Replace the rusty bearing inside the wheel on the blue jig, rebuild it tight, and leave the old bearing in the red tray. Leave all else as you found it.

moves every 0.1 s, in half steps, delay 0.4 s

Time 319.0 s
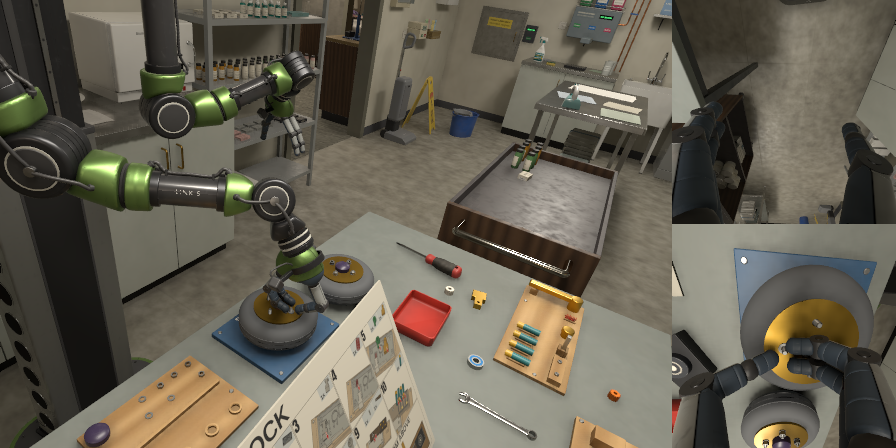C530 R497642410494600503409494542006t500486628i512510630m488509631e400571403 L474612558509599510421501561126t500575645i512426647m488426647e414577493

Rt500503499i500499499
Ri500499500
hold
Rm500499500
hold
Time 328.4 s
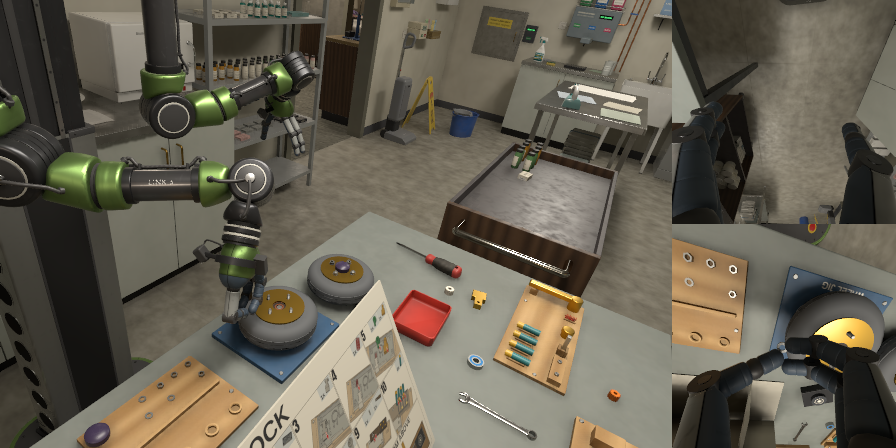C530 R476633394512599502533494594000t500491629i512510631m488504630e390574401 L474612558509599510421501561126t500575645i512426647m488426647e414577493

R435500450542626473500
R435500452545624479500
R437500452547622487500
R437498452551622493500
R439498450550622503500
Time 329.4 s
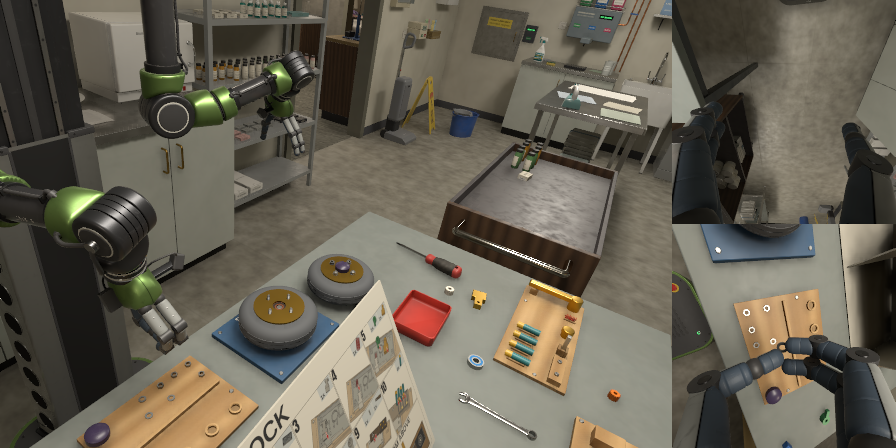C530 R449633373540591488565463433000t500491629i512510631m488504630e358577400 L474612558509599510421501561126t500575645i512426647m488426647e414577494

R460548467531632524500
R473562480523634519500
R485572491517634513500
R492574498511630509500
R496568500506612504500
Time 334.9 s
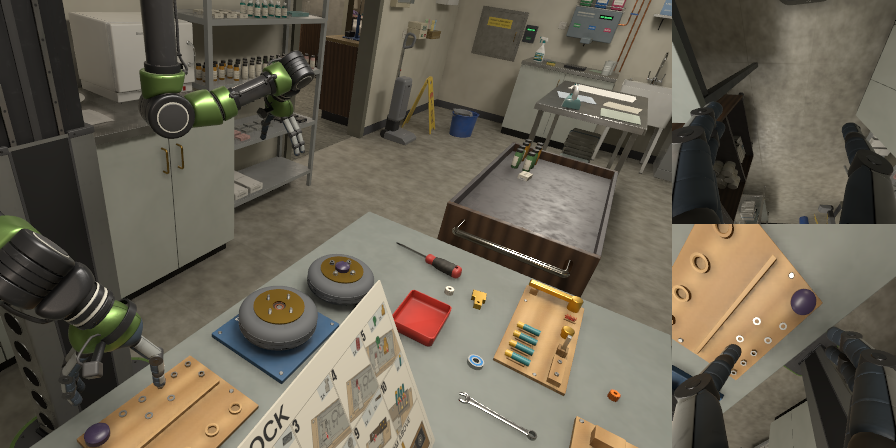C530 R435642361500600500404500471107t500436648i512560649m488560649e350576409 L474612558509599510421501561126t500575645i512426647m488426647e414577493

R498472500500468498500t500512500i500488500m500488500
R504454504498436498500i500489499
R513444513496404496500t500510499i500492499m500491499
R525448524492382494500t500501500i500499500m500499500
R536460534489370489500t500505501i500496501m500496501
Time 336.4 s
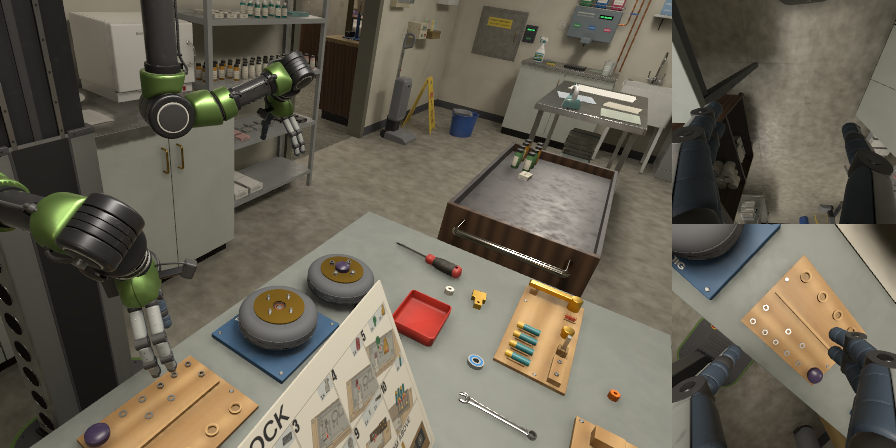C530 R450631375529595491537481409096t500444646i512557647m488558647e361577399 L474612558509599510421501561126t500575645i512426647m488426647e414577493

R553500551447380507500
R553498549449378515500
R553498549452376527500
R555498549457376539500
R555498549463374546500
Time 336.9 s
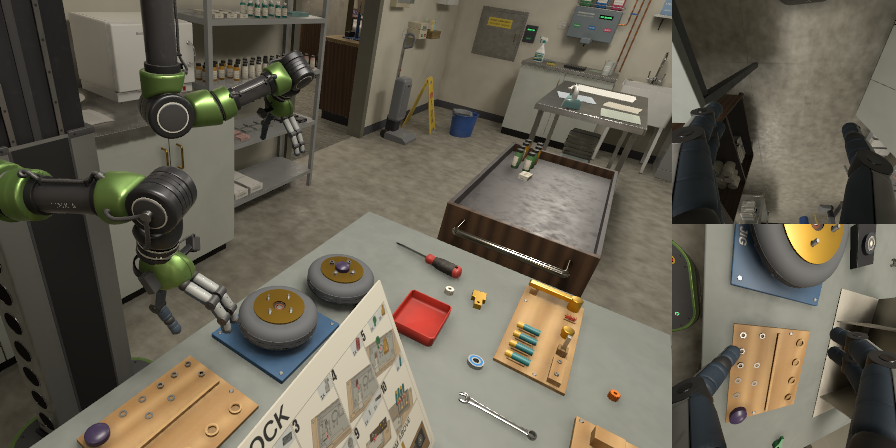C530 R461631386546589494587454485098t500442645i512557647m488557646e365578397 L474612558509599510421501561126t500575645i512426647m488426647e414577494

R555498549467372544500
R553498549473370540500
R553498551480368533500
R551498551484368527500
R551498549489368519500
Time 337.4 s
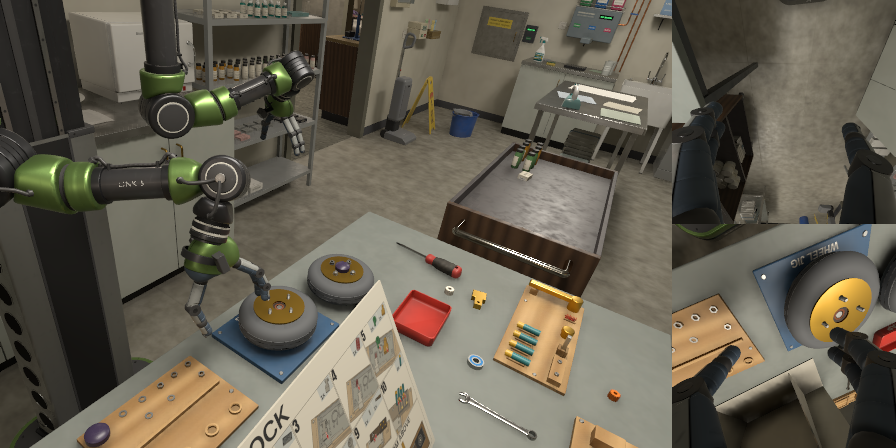C530 R473631397529596500565480573098t500442645i512557647m488557646e382576400 L474612558509599510421501561126t500575645i512426647m488426647e414577493

R545498543493378512500
R538498536498400506500
R527500524500430502500
R513500513500462500500
hold
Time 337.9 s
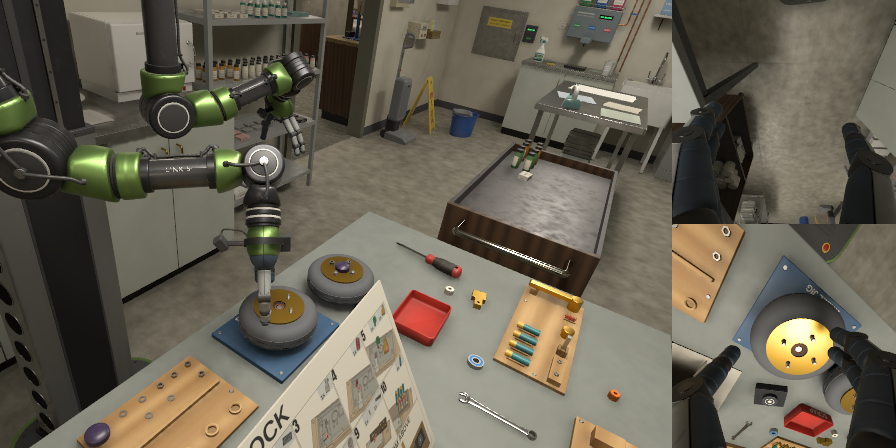C530 R485631408503600500477500597098t500442645i512557647m488557646e395572405 L474612558509599510421501561126t500575645i512426647m488426647e414577493

hold
hold
R496506500
R496516498
R496528498
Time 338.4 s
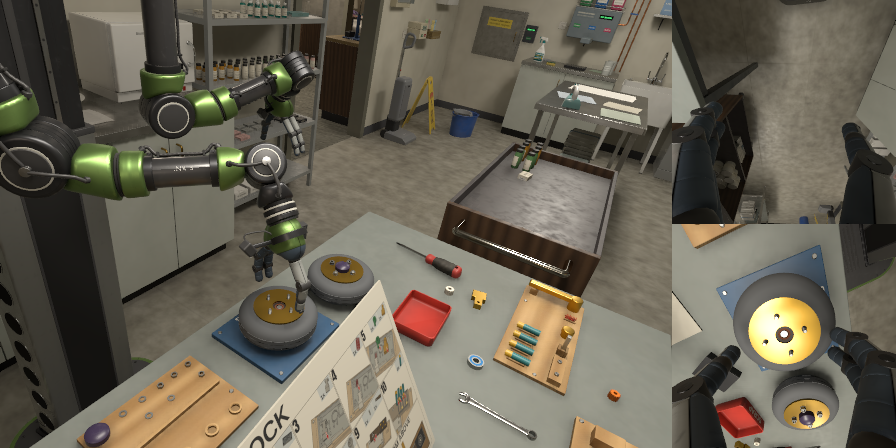C530 R491631413500600499433500574098t500442645i512557647m488557646e395572405 L474612558509599510421501561126t500575645i512426647m488426647e414577493

R496532498
R496528498
R496520498
R496514500
R496510500
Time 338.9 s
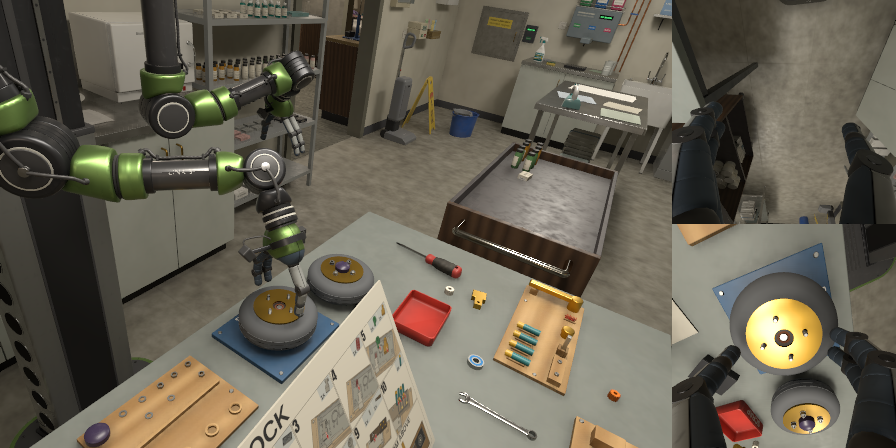C530 R490635413500600500433500574098t500442645i512557647m488557646e395572405 L474612558509599510421501561126t500575645i512426647m488426647e414577493

hold
hold
hold
Rt500505500i500496500m500495500
Rt500506500i500495500m500494500
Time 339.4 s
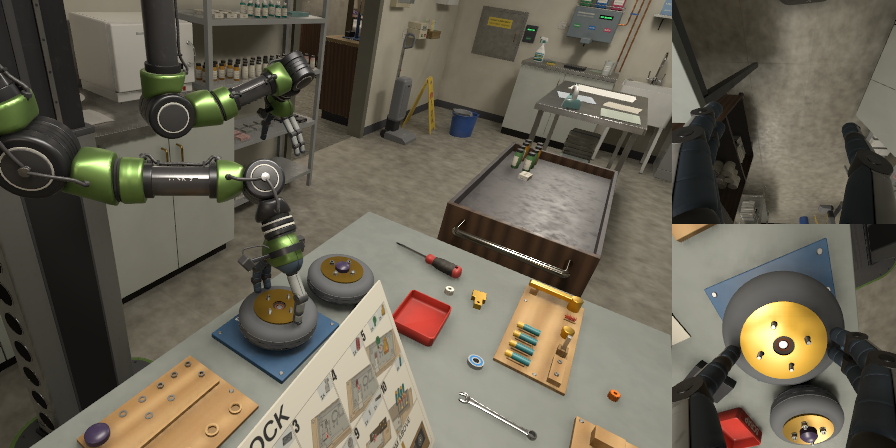C530 R490639413500600500433500574098t500442645i512557647m488557646e395572405 L474612558509599510421501561126t500575645i512426647m488426647e414577493

Rm500494500
Rt500502500i500495500m500494500
Rt500500501i500495500m500499500
Ri500495500
Rt500508501m500494501
Rt500508500
hold
R498500498t500507499i500495500m500494500
R498498498t500507500i500494501m500492500
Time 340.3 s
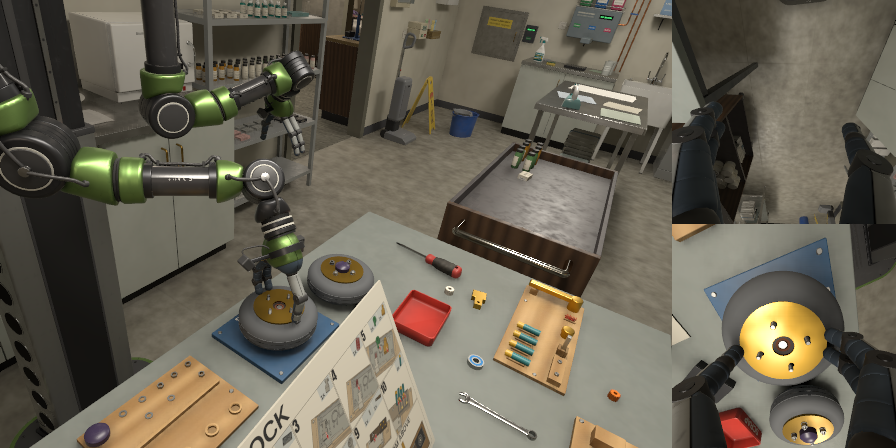C530 R490639413500600500433500574088t500446646i512551646m488551646e395572405 L474612558509599510421501561126t500575645i512426647m488426647e414577493

R498494498t500508500i500492500m500491500
R498490498t500509500i500492500m500490500
R498484500i500492500
R498478500t500511499m500489499
R498472500t500512499i500491500m500488499
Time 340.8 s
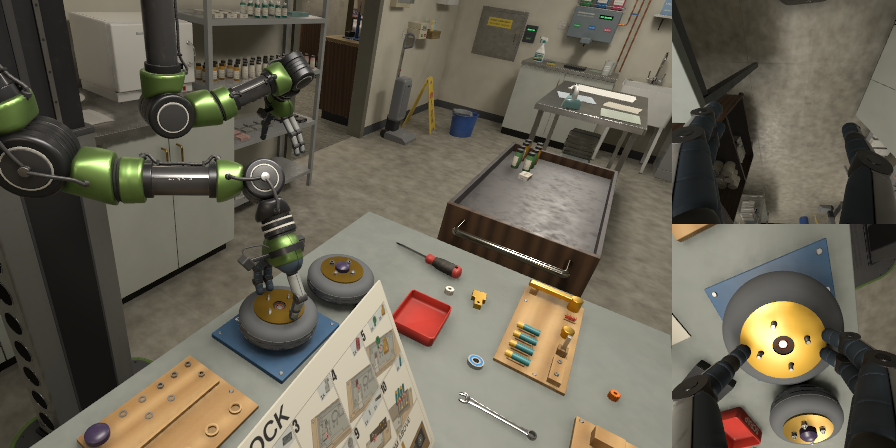C530 R490638413500600500433500574076t500454645i512548646m488547647e395572405 L474612558509599510421501561126t500575645i512426647m488426647e414577493

R496468500t500513499m500487499
R496462500i500490499
R498456500t500515498i500489499m500486499
R498452500
R498450500t500517498i500488499m500484499
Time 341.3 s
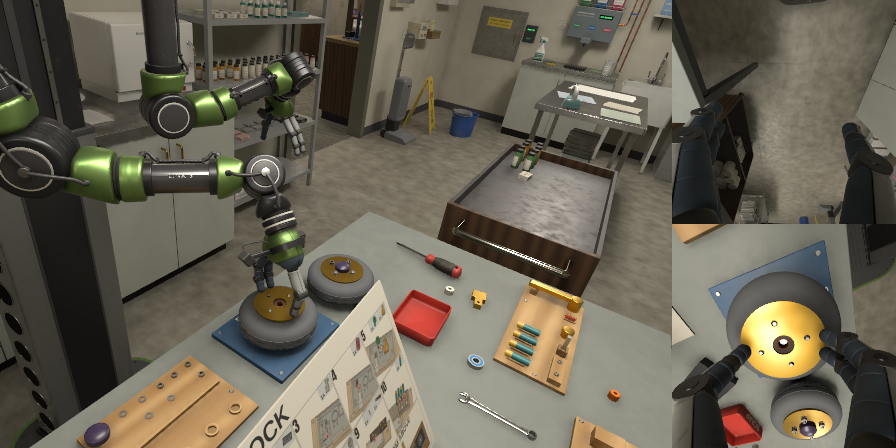C530 R490636413500600500433500574075t500454646i512546647m488547647e395572405 L474612558509599510421501561126t500575645i512426647m488426647e414577493

R496450498
R498450498t500519498i500486499m500483499
R496464498
R498478500t500520497i500484499m500481498
Rt500521497
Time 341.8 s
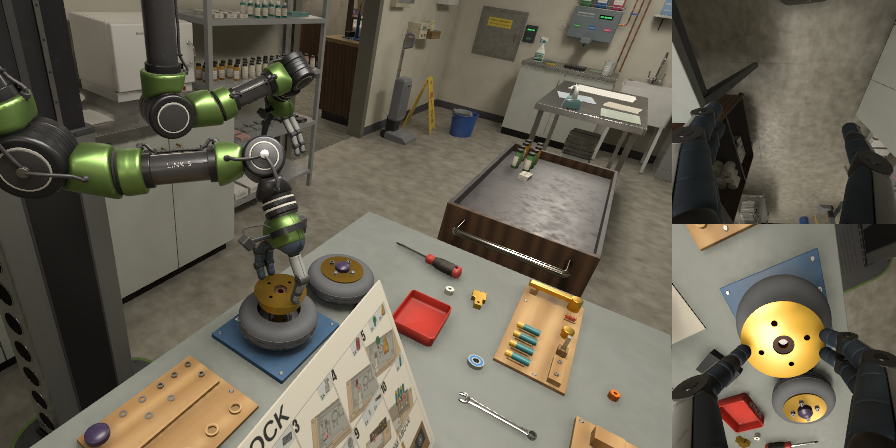C530 R490627413500600500433500574075t500454645i512546647m488547647e394572405 L474612558509599510421501561126t500575645i512426647m488426647e414577493

R498496500t500522497i500483499m500480498
Rt500523497i500482499m500479498
Rt500524496i500481498
Rt500525496m500478497 B502501503
B509505511
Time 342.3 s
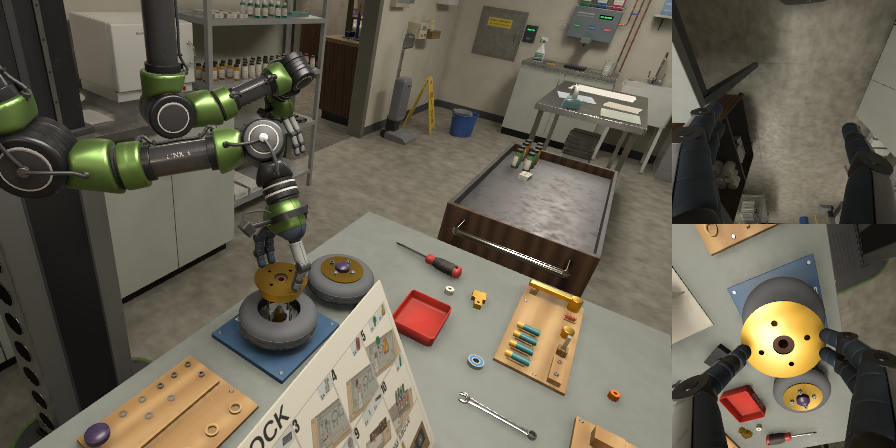C530 R490621413500600500433500574075t500454645i512546647m488547647e395572405 L474612558509599510421501561126t500575645i512426647m488426647e414577493

Rt500527495i500479498m500476497 B520511523
B530517535
Rt500529495i500478498m500475497 B539522546
B546527554
Rt500530494i500476497m500473496 B552531561
Rt500531494 B554533565
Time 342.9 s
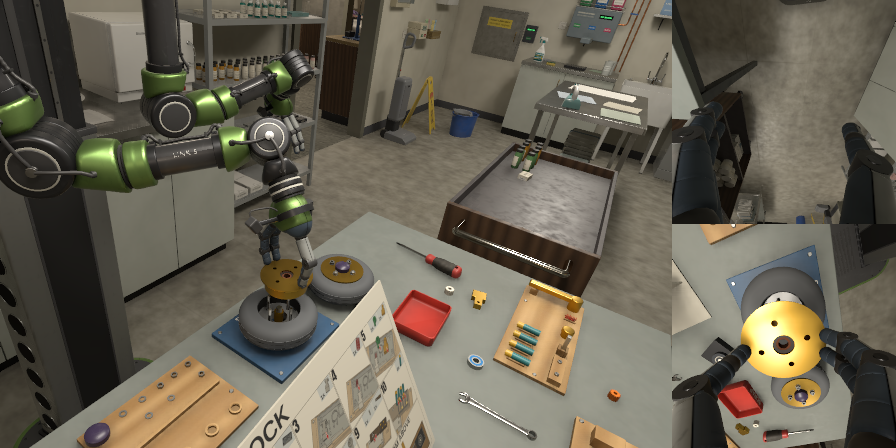C530 R494620417501600500430501572075t500454645i512546647m488547647e401572406 L473611561510599511419502559126t500575645i512426647m488426647e417577495

Rt500532493i500475497m500472496 B555534568
B555534567
Rt500534492i500473496m500470495 B553532564
B548529558
Rt500536492i500472496m500469495 B542525551
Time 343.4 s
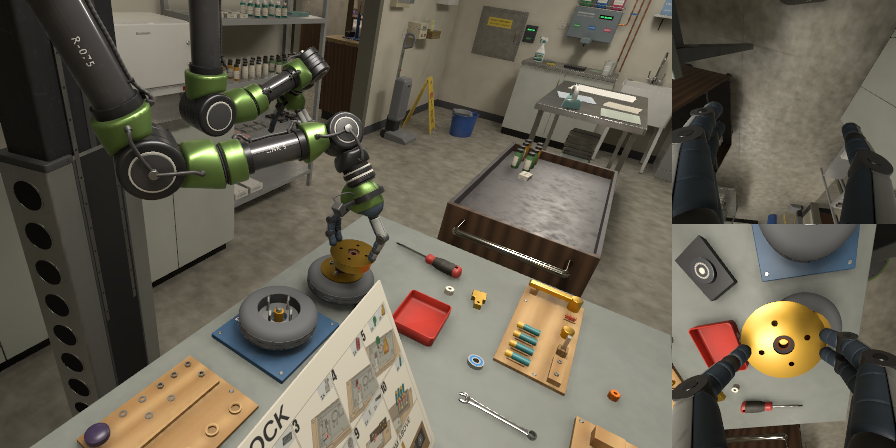C530 R530621445500600500418500557075t500455645i512547647m488547647e438572415 L480612582507599512409501541126t500575645i512426647m488426647e436577506

B535520542
Rt500537490i500470495m500467494 B526514531
B515508519
Rt500539490i500469495m500466494
hold
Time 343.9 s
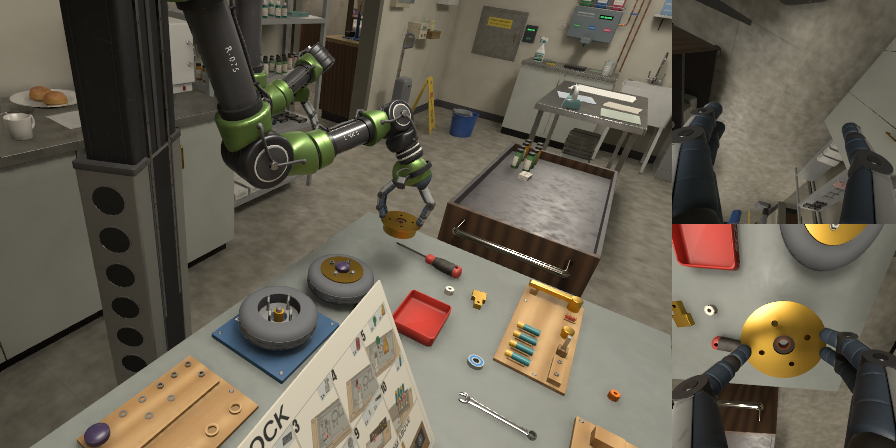C530 R559621484500600500407500537075t500455645i512547647m488547647e476572434 L480612607504599513402501520126t500575645i512426647m488426647e454577522

Rt500540489i500468494m500465493
Rt500541488i500467494m500464493
hold
Rt500543487i500466493m500463492
hold
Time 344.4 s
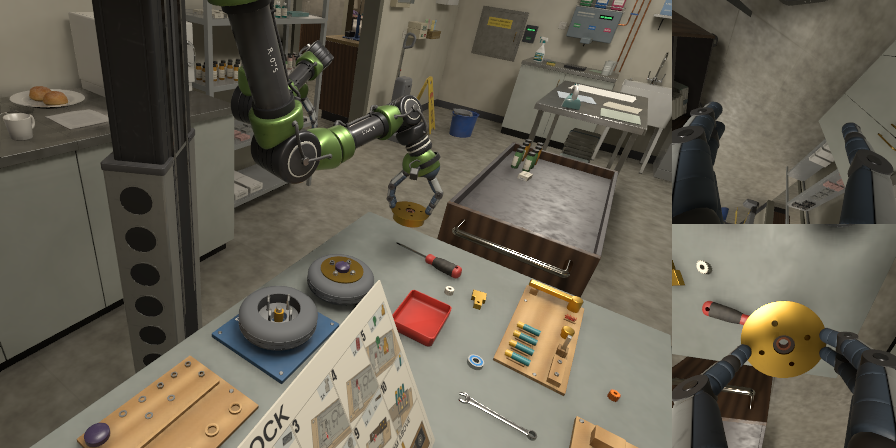C530 R565621495500600500405500531075t500455645i512547647m488547647e485573440 L478612613503599513401501514126t500575645i512426647m488426647e458577526

hold
hold
hold
hold
hold
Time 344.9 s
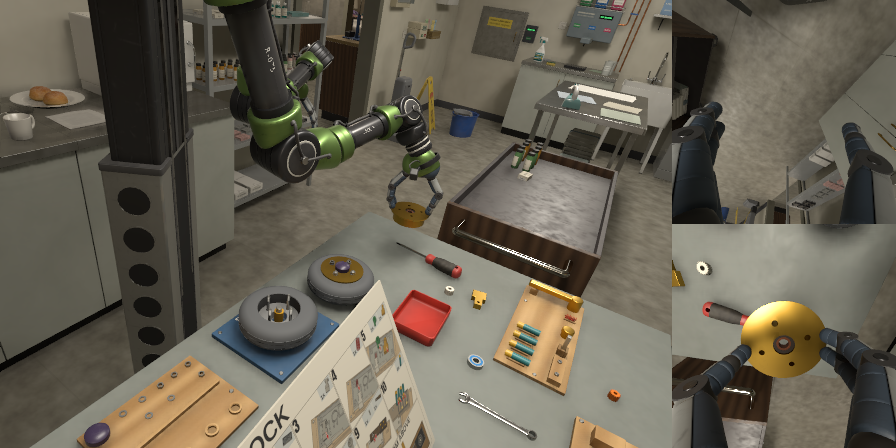C530 R565621495500600500405500531075t500455645i512547647m488547647e486572441 L479612613503599513401501514126t500575645i512426647m488426647e458577527

R500498486500508500500
R501498469500520500500
R500498445500534500500
R502496425500544500500
R501496400500550500500
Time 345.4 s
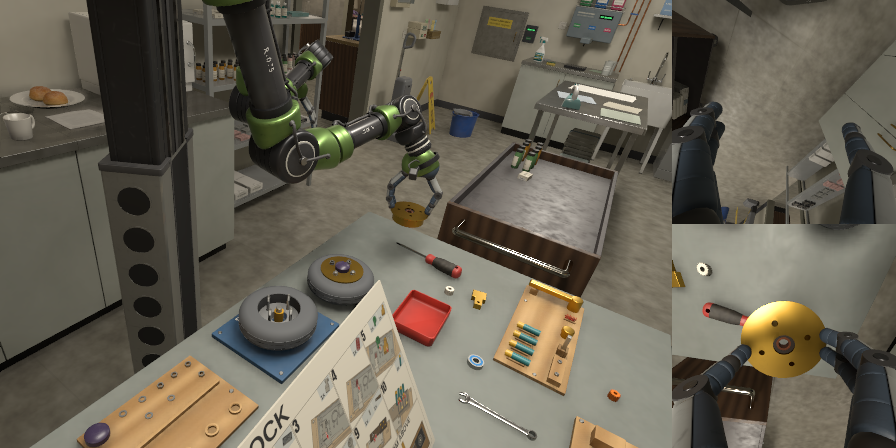C530 R565621495500600500405500531075t500455645i512547647m488547647e486572441 L478612612503599513401501514126t500575645i512426647m488426647e458577527

R505498383500554500500
R505498376500554500500
R505500372500554500500
R504508374499552502500
R504520381499552502500
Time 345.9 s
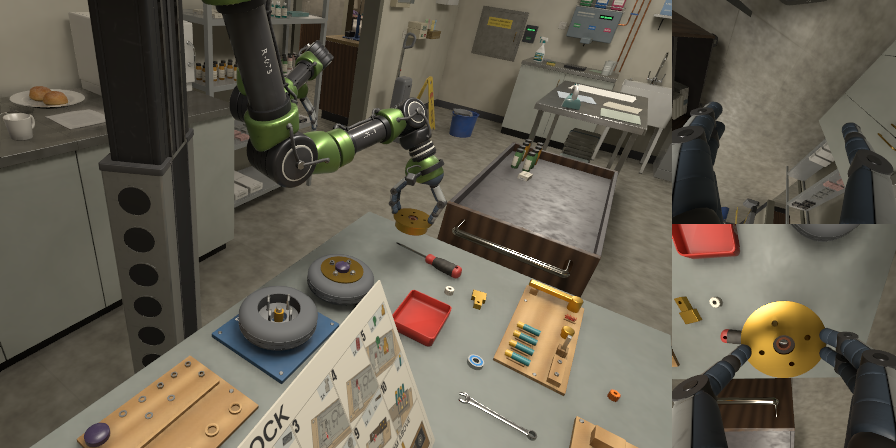C530 R565621484500600500415500553075t500455645i512547647m488547647e484573437 L479612613503599513401501514126t500575645i512426647m488426647e458577527

R503538411499554502500
R500550445498552499500
R499550476498544499500
R497540491498534499500
R498522496500522500500
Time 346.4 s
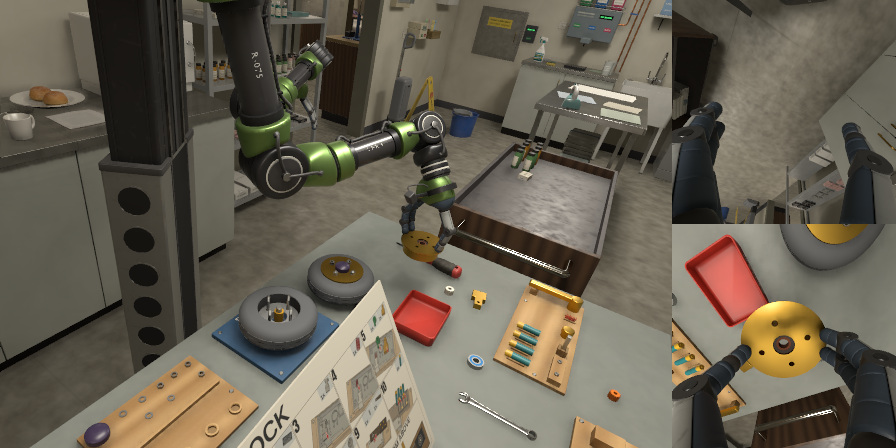C530 R567623457500600500442499581075t500455645i512547647m488547647e482575429 L479612613503599513401501514126t500575645i512426647m488426647e458577527

R498508499
R498500499
hold
hold
R498504492
